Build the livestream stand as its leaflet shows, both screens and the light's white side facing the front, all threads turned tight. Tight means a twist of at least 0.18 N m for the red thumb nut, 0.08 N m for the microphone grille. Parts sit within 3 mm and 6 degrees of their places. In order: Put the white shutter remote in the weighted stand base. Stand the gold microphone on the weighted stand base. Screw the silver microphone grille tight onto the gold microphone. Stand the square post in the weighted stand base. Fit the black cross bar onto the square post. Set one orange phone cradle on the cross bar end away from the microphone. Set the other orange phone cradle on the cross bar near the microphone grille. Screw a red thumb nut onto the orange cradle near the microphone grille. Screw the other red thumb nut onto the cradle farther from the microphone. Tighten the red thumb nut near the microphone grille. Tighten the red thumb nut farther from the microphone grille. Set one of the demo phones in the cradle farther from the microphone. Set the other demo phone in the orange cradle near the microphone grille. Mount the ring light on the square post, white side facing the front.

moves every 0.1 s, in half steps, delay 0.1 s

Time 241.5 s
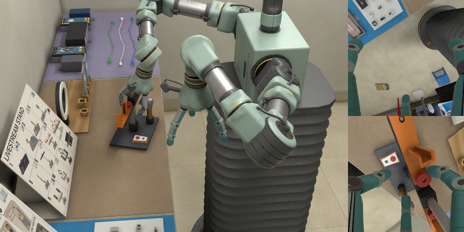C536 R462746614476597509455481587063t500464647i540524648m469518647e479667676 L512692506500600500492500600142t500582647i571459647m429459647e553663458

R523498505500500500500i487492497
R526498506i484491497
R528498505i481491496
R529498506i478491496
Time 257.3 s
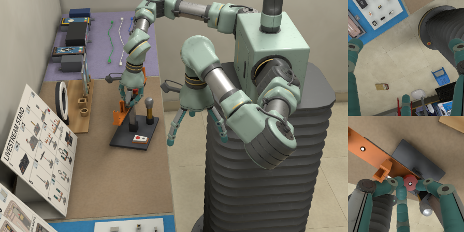C536 R455745616480598498513504599012t500488643i510519645m493495640e481674685 L512692506500600500492500600142t500582647i571459647m429459647e553664458

hold
hold
hold
R502498506500496500500t499518489i474463470m520507490
R502496506502494499500t500506497i489488493m505501498
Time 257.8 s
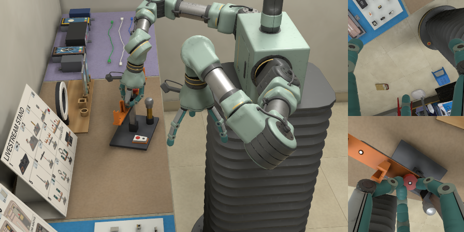C536 R455745616480598498516505599012t500488643i511519645m493495640e481674685 L512692506500600500492500600142t500582647i571459647m429459647e553664458

R502496506502492499500t500499500i500501500m499500500
R502498503503490498500t500499499i502501500m499502500
R502498503503490498500t500498499i503501500m498504500
R501498504505488497500t500498499i504501500m497504500
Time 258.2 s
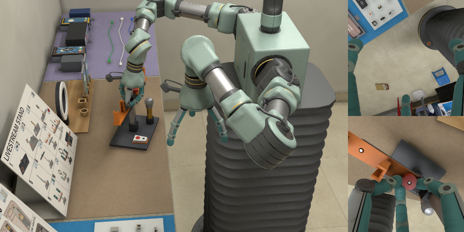C536 R455745616481598499512504599018t500484644i512520645m491494640e481674685 L512692506500600500492500600142t500582647i571459647m429459647e553664458

R500498503507478495500t500490502i509501501m486512505
R498498501510468493500t500487503i509496501m484517506
R497498500511460492500t500490503i507494501m484518506
R497498500514456492500t500497502m494510503
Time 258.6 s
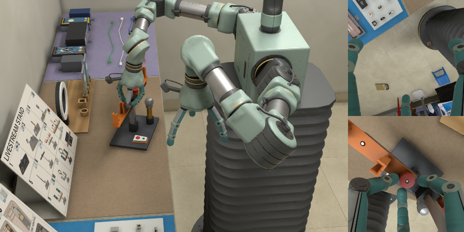C536 R454745616484599500499499600036t500473646i521518646m478508645e480672683 L512692507500600500492500600142t500582647i571459647m429459647e553664458

R497498500513456491500m500503501
R498498501513456491500t500501500i501499500
R500498500510456490500
R500498500510456490500
